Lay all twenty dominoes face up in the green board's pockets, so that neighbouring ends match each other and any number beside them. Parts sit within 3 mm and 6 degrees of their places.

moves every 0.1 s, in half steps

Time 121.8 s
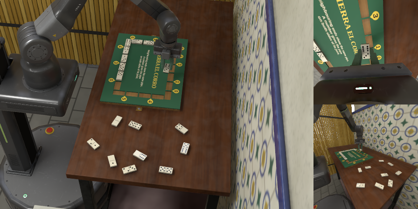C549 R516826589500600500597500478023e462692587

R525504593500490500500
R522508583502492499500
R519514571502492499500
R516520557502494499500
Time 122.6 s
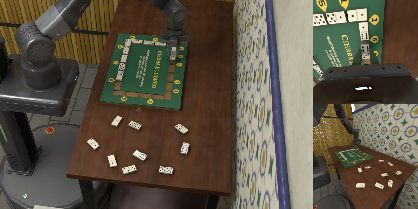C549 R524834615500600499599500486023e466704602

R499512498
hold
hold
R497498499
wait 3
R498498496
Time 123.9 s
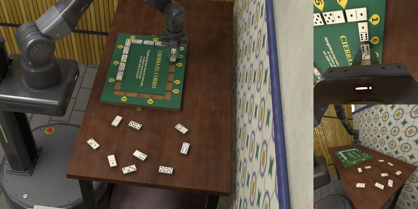C549 R524836614500600500599500486023e467705602

R497512499
R497510499
R497508499
R497506499
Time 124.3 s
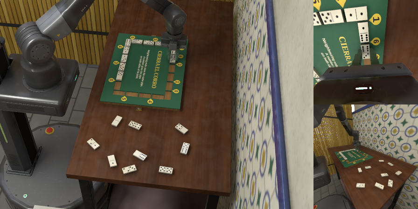C549 R524839614500600500599500486023e468707603

hold
hold
R499500498500500500515
hold
hold
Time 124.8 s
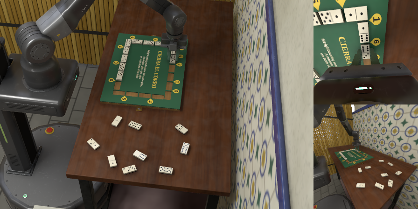C549 R524839614500600500599500486036e468707603

hold
R497496499
R497482499
R498468496
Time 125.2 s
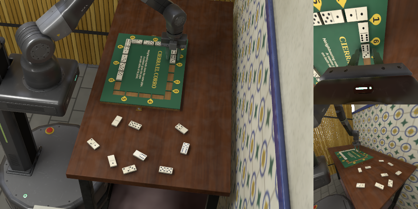C549 R524837614500600500599500486038e468706603

R493454481500504500500
R487446462500508500500
R480452434500512500500
R473468413500516500500
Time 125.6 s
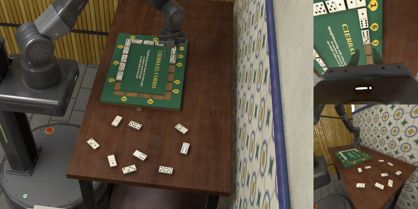C549 R520828604500600500598500479038e463697596

R470480403500520500500
R467488400500520500500
R467496400500520500500
R469498399500522500500
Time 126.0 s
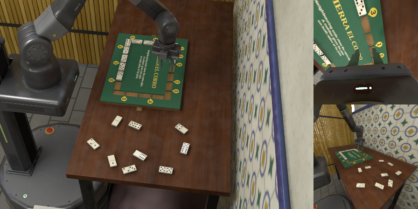C549 R513826582500600500593500464038e461691584

R469498399500522500500
R467498400500520500500
R467498400498520501500
R469498399498522501500
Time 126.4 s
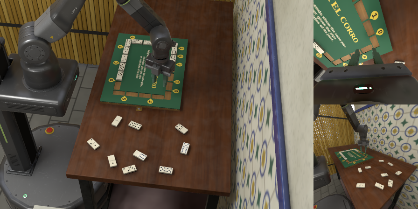C549 R507826560500600500586500449038e461687572

R470500401500522500500
R470500401500520500500
R469498399498520501500
R467498400498522501500
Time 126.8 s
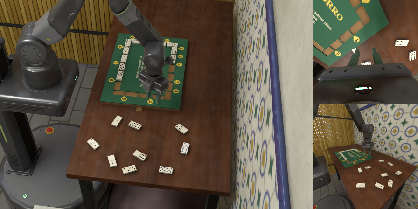C549 R500826538500600500577501436038e460686558

R468498402497522499500
R468498402499520498500
R468500402500520500500
R470500401498522501500
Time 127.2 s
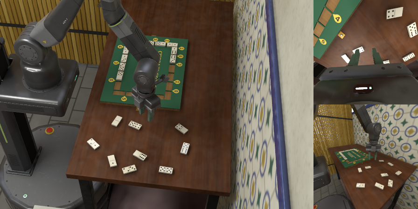C549 R494826519500600501567500426038e457685544

R470500401498522501500
R470498401500520500500
R468498402500520500500
R468500402498522501500
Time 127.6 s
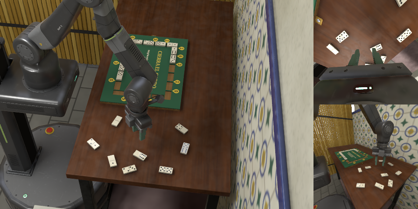C549 R486826494500600501552501415038e454687530

R469506404498522501500
R471512409498520501500
R474522419497520499500
R477532433497518499500
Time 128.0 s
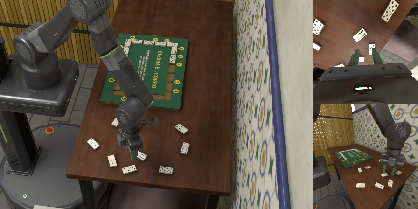C549 R480830475500600500538500408038e452692517

R484540452500514500500
R490546471500510500500
R495542489
R496534497
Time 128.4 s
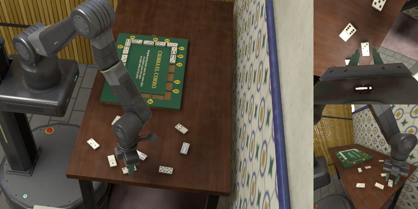C549 R478839469500600500533500406038e455699509

R498522501
R499514503
R499506503
hold
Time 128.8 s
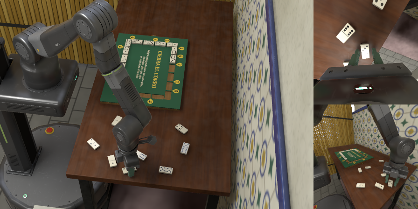C549 R478842469500600500533500406038e457702507

hold
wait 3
R500498504
hold
hold
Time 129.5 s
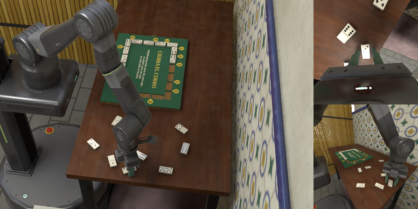C549 R478842469500600500533500406038e457702507

hold
R499498503500500500477
hold
hold
R498498501
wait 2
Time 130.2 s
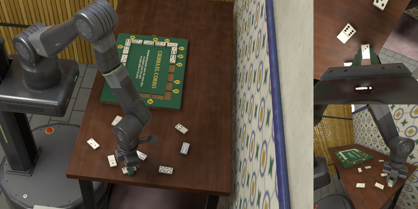C549 R478842469500600500533500406023e457702507

hold
hold
R499490503
R499476503
R500460509500498500500
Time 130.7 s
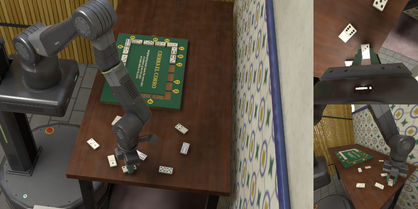C549 R478839470500600500533500406023e456700508

R504442521500494500500
R511440544500490500500
R519450569500484500500
R527466587500480500500
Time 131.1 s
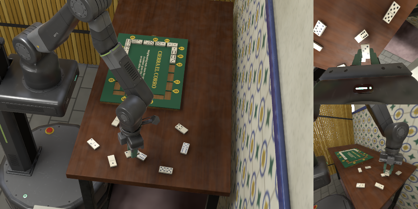C549 R482828481500600500542500409023e453691518

R530478595500478500500
R529488595500478500500
R529494595500478500500
R530496597502476499500
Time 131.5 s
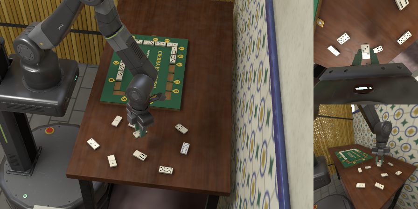C549 R489826502499600499557500418023e455687532

R530498597502476499500
R530498597500478500500
R530498597500478500500
R529498595502478499500
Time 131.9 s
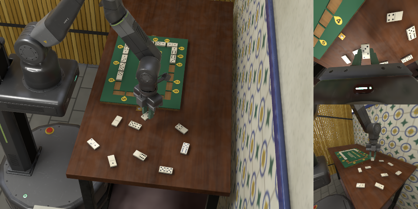C549 R496826523499600499570500429023e458686546

R529500595502478499500
R529500595502476499500
R530498595502476499500
R530498595500478500500
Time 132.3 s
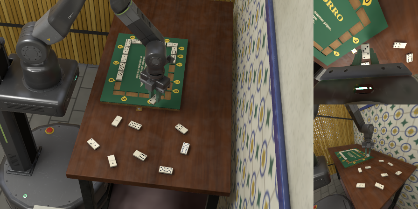C549 R503826544500600500582500443023e460686559

R529500595500478500500
R529500595502478499500
R530498595502478499500
R529498595500478500500
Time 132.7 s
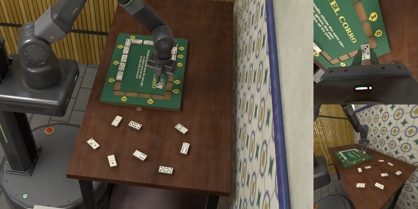C549 R510826565500600499590500457023e462688572

R529498595500476500500
R530500595502476499500
R530502593502478499500
R526506586502478499500
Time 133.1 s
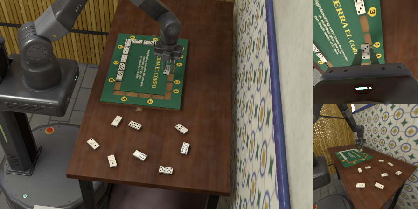C549 R517826586500600499597500474023e463692584

R523510576502478499500
R519518564502484499500
R515524551500488500500
R510528533500492500500
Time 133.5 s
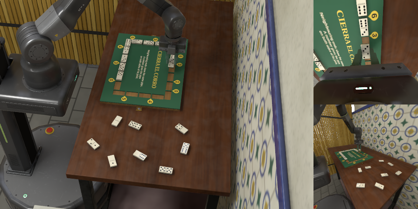C549 R521831599500600499599500486023e465698592

R505528518
R501522506
R498516501
R497508499
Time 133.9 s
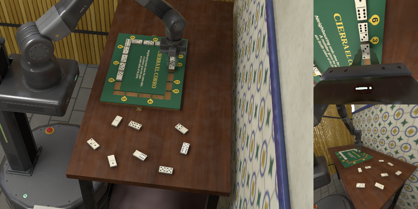C549 R522836601500600500599500486023e468702595

hold
hold
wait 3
R497498495
hold
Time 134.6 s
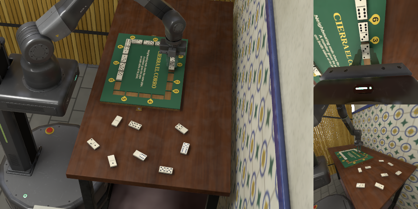C549 R522836601500600500599500486023e468702595

hold
hold
R498504501
R498508501
R497510499
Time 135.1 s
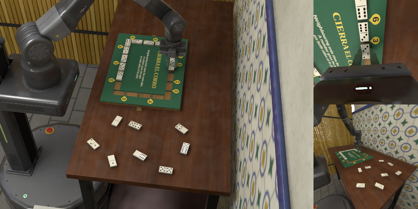C549 R522837601500600500599500486023e469703595

R499510498
R499508498
R499506498
hold
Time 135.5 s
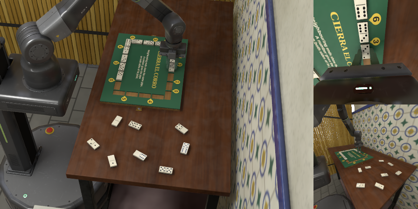C549 R522839601500600500599500486023e470704596

R497500499
hold
hold
R497500499500500500515
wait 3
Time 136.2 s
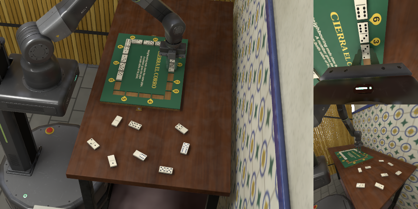C549 R522840601500600500599500486034e470704596

hold
hold
R499490498
R499476498
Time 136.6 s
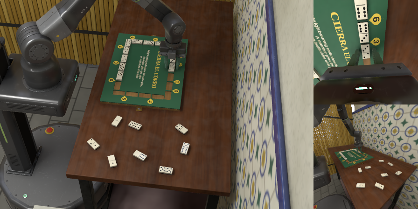C549 R522838601500600500599500486038e470704596

R493460490500504500500
R482446478500512500500
R466448457502524499500
R451460435500536500500
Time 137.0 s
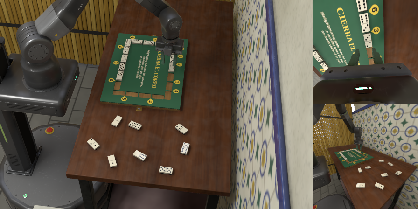C549 R517828594500600500596500473038e464695591

R441474420500544500500
R437486417500548500500
R435492417500550500500
R435496417500552500500
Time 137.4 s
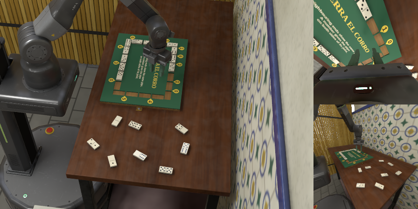C549 R503826576500600500580500440038e458687581

R435498417498552501500
R437500416498550501500
R437500416500550500500
R435498417500552500500
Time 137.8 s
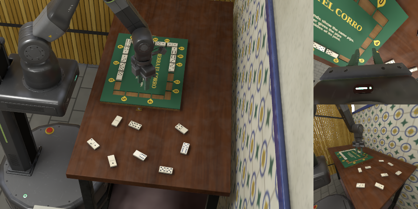C549 R489826558500600500551500414038e455682571

R435498417498552501500
R435498417498550501500
R436500418500550500500
R437498417500550500500
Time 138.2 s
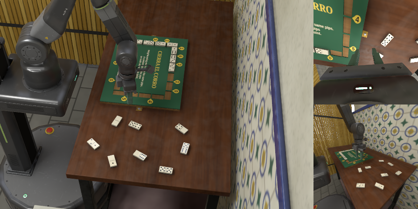C549 R475826540500600501513501401038e451679559

R437498416498550501500
R435500417498552501500
R436500418498552501500
R437500417500550500500
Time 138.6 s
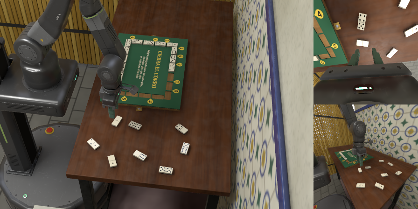C549 R461826521500600500474500403038e447678545

R437502417500550500500
R438508419498550501500
R445518427498550501500
R451528435498546501500
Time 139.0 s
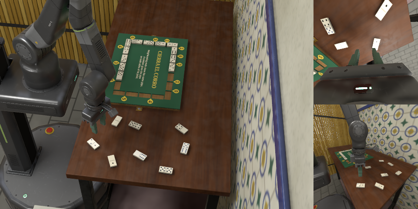C549 R448829505500600501440501420038e443680529

R463538449498538501500
R476546467498528501500
R486546482498516501500
R493540495
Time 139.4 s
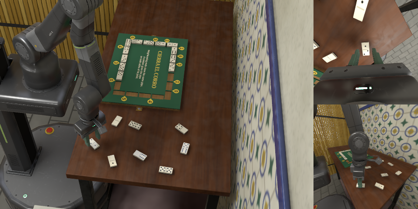C549 R443838498500600500426500432038e447688516

R497530499500502500500
R499518503
R499510503
hold
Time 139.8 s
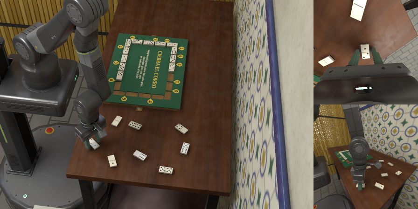C549 R443842498500600500426500433038e450692513

hold
R500498500
hold
R498498501500500500477
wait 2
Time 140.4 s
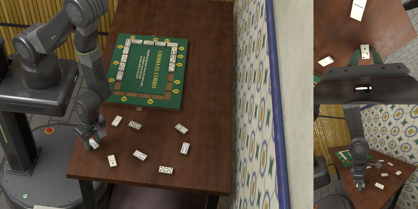C549 R443842498500600501426500433034e450692513

hold
hold
hold
R501492502
R501478502
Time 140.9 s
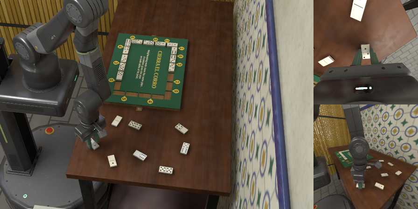C549 R443842498500600501426500433023e450692513

R504460507499502498500
R511442517499504498500
R524440535500510500500
R544450556500516500500
